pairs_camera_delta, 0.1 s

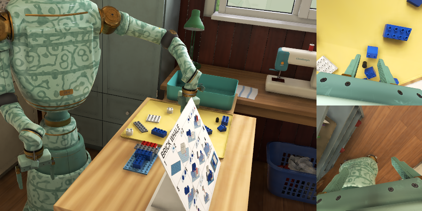R -473 293 1330, -7 90 43, -84 18 -52, 110. L 127 60 1573, -8 90 43, 49 41 -77, 45. Base. Camera 1579, 7 -90 -43

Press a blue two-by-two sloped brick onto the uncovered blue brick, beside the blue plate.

R: position x=+0 y=+0 z=+0 | L: position x=+8 y=+6 z=+4 rotation rx=+0.3 ry=-4.1 rz=-1.9
